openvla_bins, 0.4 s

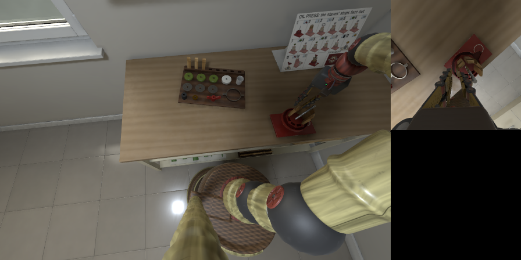R 485 -124 675, 1 36 93, 80 56 -22, 21. Base. Camera 779, 0 -36 -93

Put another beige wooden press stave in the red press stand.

78 88 136 128 103 68 54 128 128 128
